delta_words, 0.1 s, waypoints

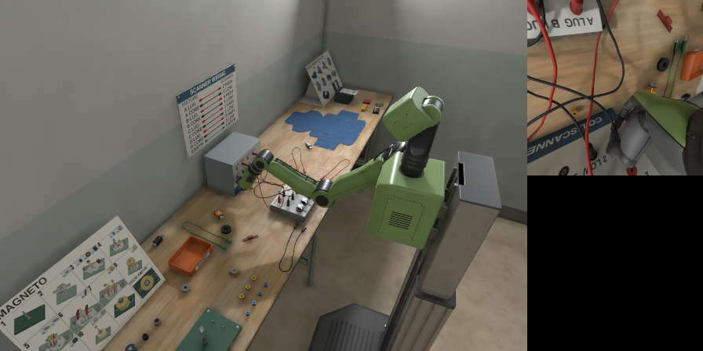R -114 962 1234, -43 45 78, -31 74 -60, 1, tips 18 35 107, 19 56 108, 6 45 63, -10 43 56. Base. Camera 1059, -1 61 79, 100 1 0

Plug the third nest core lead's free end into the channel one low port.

R left 1 away 1 tipaway 0 close 1t501509495i502491495m500500500r500500500 B500500500
